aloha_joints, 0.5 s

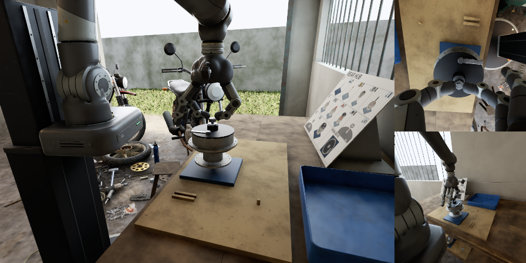R joints -78 2 -79 128 -14 62 170, 428 0 177, -2 0 -100, -99 15 2, 12, tips 0 -21 157, 30 94 176, 0 15 159, -30 95 177. Torso joints 692. Camera 475 -635 361, -13 93 -33, 99 13 -3
[-1.361, 0.032, -1.377, 2.230, -0.252, 1.088, 2.960, 0.08, 0.000, -0.021, 0.157, 0.030, 0.094, 0.176, 0.000, 0.015, 0.159, -0.030, 0.095, 0.177, 0.692]

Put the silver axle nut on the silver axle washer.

[-1.645, 0.165, -1.722, 2.248, -0.085, 1.083, 2.874, 0.00, 0.000, -0.010, 0.153, 0.030, 0.094, 0.176, 0.000, -0.001, 0.152, -0.030, 0.094, 0.177, 0.691]
